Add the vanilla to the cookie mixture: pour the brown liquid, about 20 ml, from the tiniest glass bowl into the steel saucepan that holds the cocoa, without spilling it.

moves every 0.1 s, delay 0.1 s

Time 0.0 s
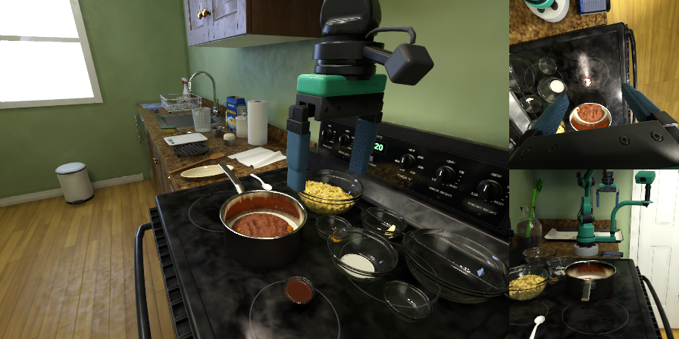C524 R516531309500600500411500454076

hold
R500502501500501500500
R500505504500504500500
R500510508499508500500
R500515512499512500500
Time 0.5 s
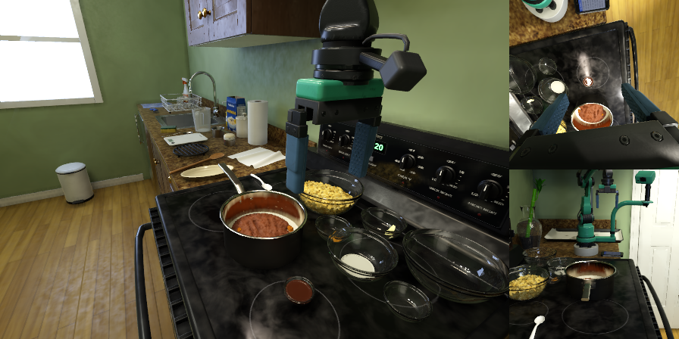C524 R516533311500600500409500458076

R500520514499515500500
R500523516499517501500
R500525516499518501500
R500526515499518500500
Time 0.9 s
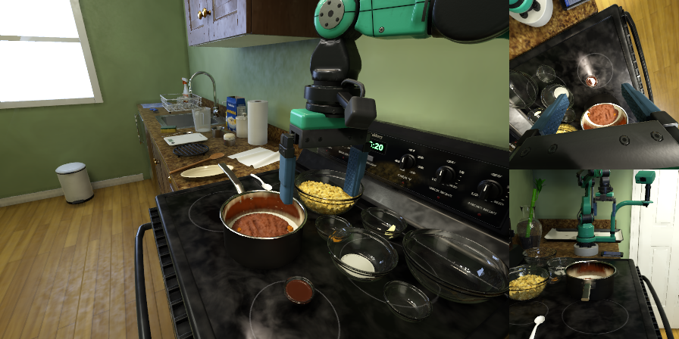C524 R516542317499600498402498479076

R500527514498518500500
R499526514498518500500
R499526513499518500500
R500527512499518501500
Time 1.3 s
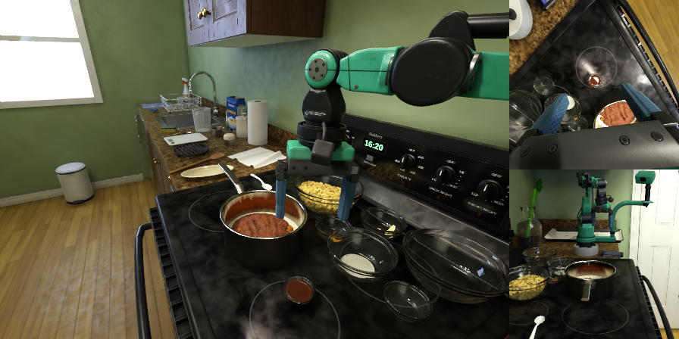C524 R516553323498600496400498507076

R500528511499518501500
R500529510499518500500
R499528509499518500500
R500528509498519500500
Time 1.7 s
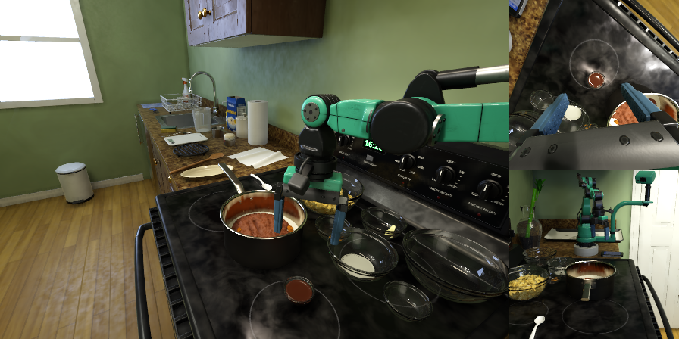C524 R516566328496600495406498533076

R500529507498518501500
R499529506499518501500
R499530506499518500500
R500530504499518500500
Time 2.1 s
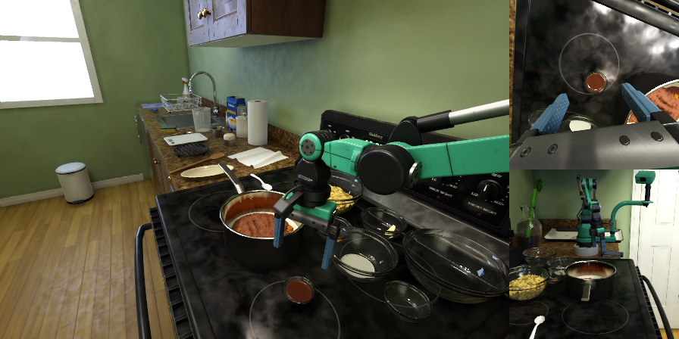C524 R516578331494600494419498558076

R500527503499517500500
R500524502499515500500
R500518501499511500500
R500511500499507500500
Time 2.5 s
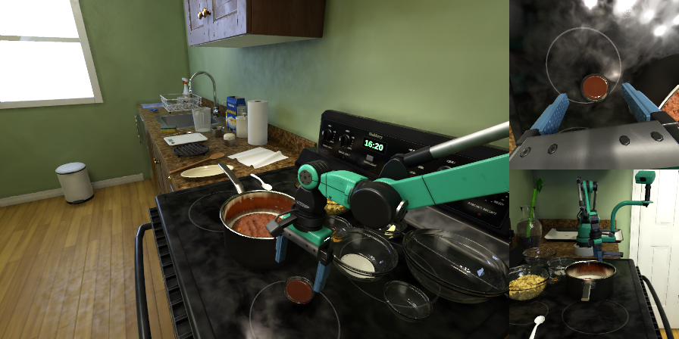C524 R516590332492600494435500576076

R500506500499504500500
R500503500
hold
hold
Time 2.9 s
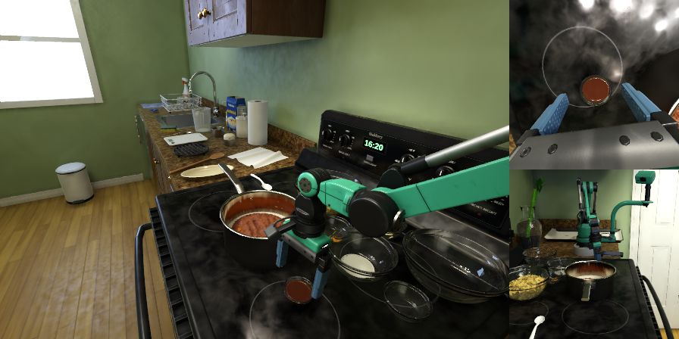C524 R516592332492599493439500579076

R500501500
R500504501
R500509501
R501516502
R502520502
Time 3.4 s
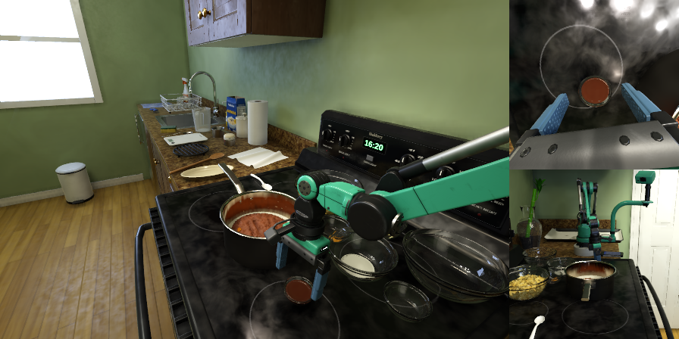C524 R516594332492599493439500579076

R503519502
R502516501
R501511501
R501506500
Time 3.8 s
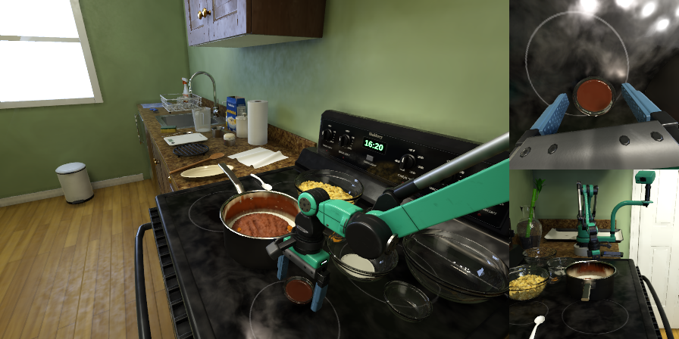C524 R517602333492599493439500579076

R500503500
hold
hold
R500500500500501500460
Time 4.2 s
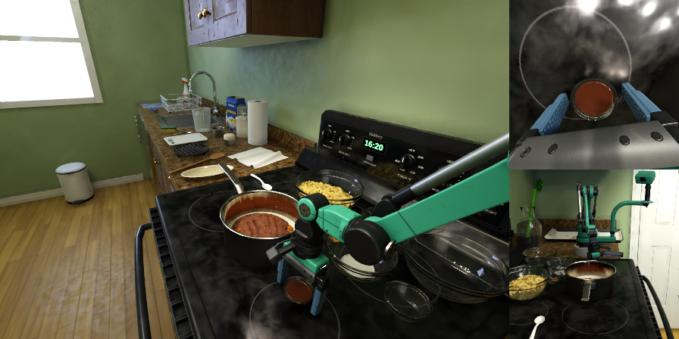C524 R517604333492599493439500579076

R500500500500501500460
R500500500500500500460
R500500500500500500460
R500500500500500500490
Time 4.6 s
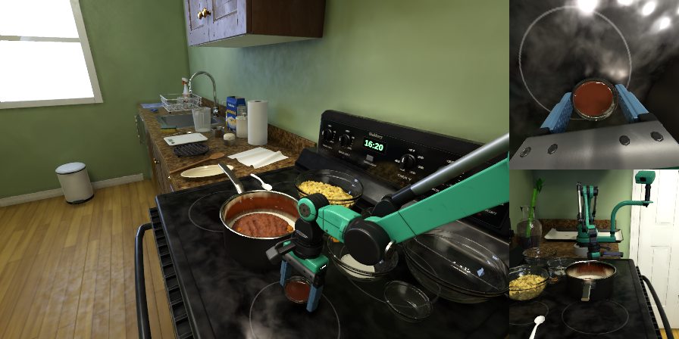C524 R517604333492599493439500579058

R500500500500500500490
R500500500500500500490
hold
hold
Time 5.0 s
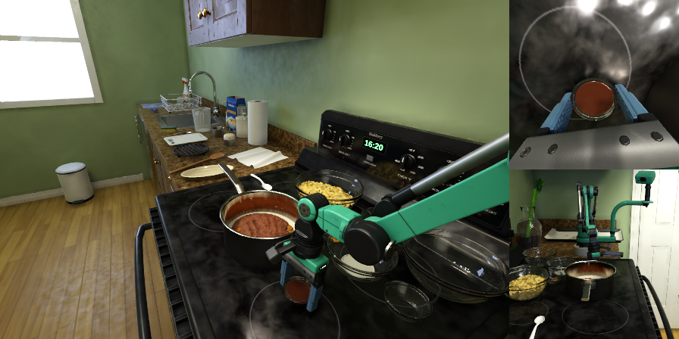C524 R517604333492599493439500579058

hold
hold
hold
R500496500
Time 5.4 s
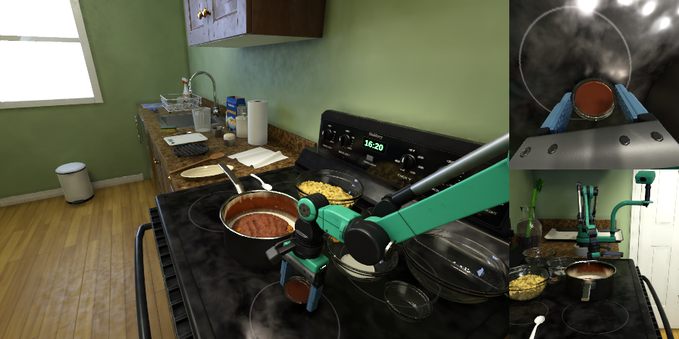C524 R517604333492599493439500579058

R500491500
R500485500
R500479500500502500500
R500474501500504500500
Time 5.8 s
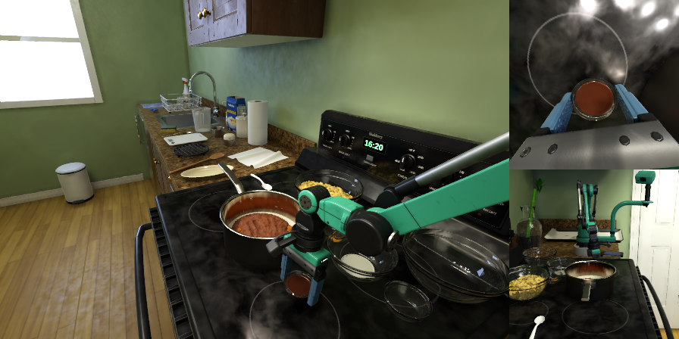C524 R517599333492599493440500580058

R499472503500506501500
R497471506500507501500
R495471510500508500500
R494473515500510499500
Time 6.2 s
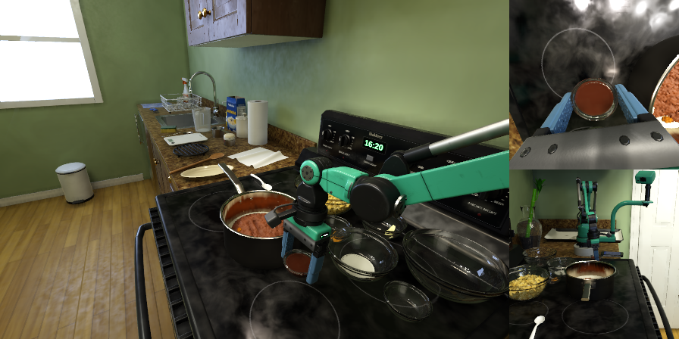C524 R516587335491599494447500585058

R492477519500511500500
R490483523501511500500
R488489526501512500500
R487494528500512500500
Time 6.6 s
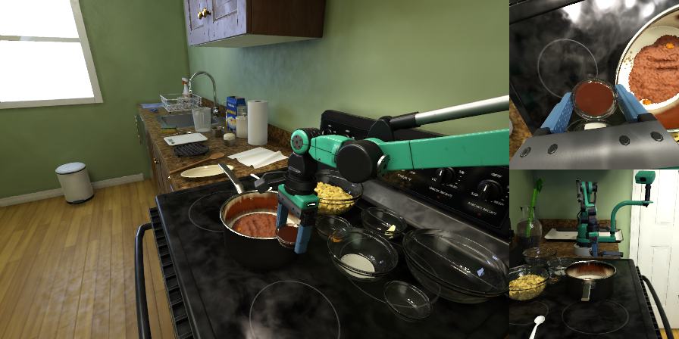C524 R512578344491599496461500592058

R487499529500512500500
R488500528500511500500
R488500527501511501500
R489500523501510501500
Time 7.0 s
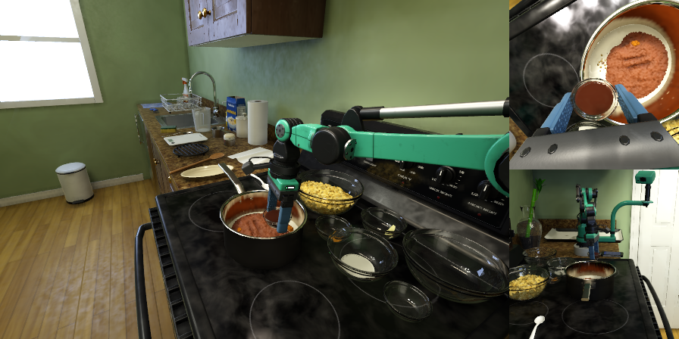C524 R507577356490599497478501598058

R491500520500509500500
R493500516500507500500
R495500512500506500500
R496500508500505500500
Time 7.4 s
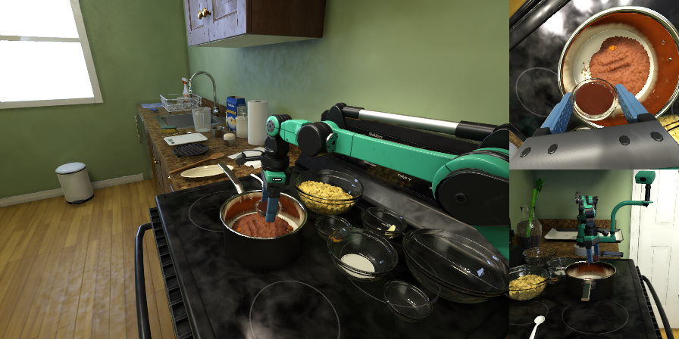C524 R503577364490599499491500600058

R498500504500503500500
hold
hold
hold
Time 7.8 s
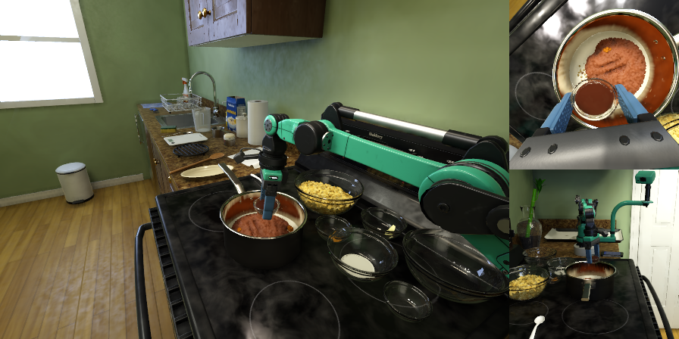C524 R502577365490599499495500600058

hold
hold
hold
hold
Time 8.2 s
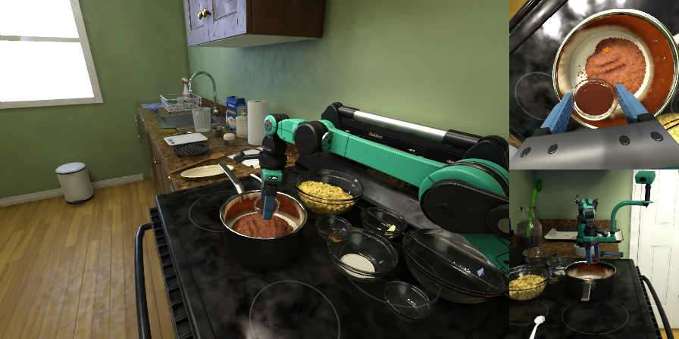C524 R502577365490599499494500600058

hold
R499500501500500503500
R498500502500500506500
R496500504500500509500
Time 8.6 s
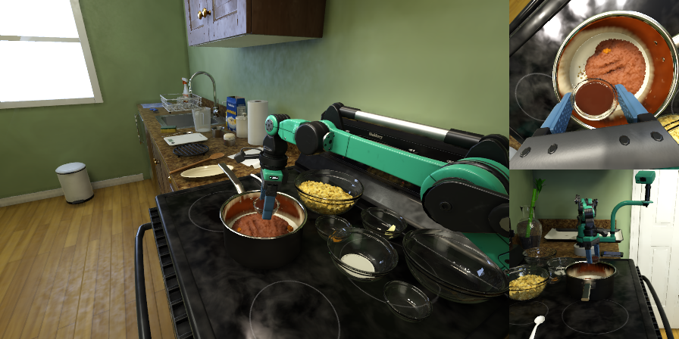C524 R502577366487599499494500600058

R494499506500500511500
R493499509499500511500
R493500509499500511500
R493500508500500510500
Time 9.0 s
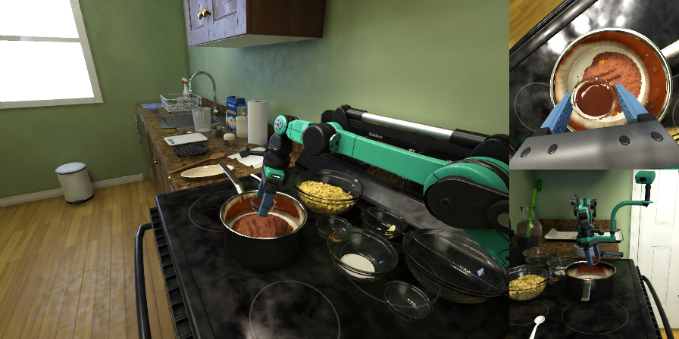C524 R499577369472596498494500600058

R494499508500500510500
R494499507499500510500
R496499505499500509500
R497499502500500509500
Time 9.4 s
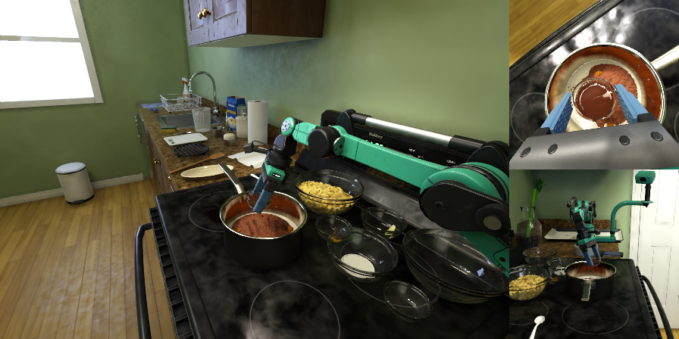C524 R497577372458591497494500600058

R498499501500500510500
R499499500499500511500
R499499500499500512500
R498499500499500513500
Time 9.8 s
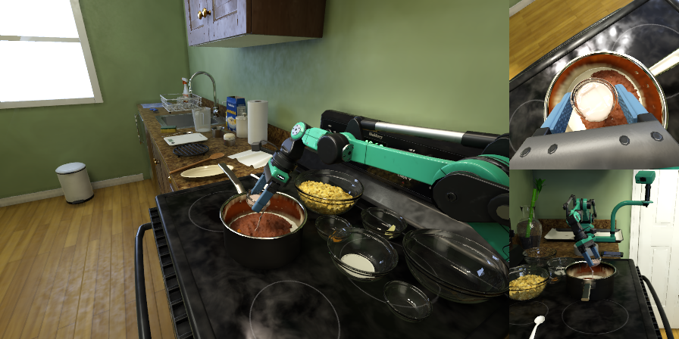C524 R496576372444583497494500600058

R499499500499500513500
R499498500499500515500
R499498500499500516500
R498498500499500517500
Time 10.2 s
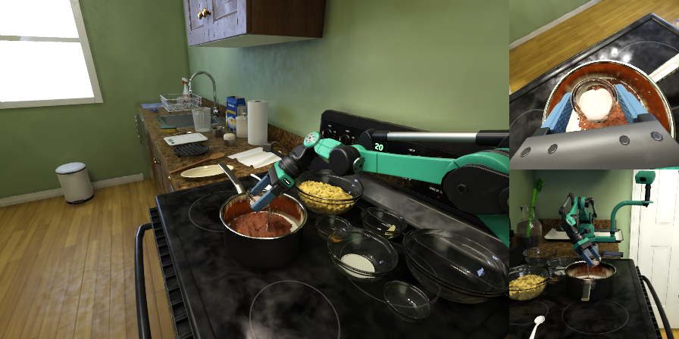C524 R495576372428569496495500600058

R498497500499500518500
R498497500499500519500
R499497500499500519500
R499496500499500519500
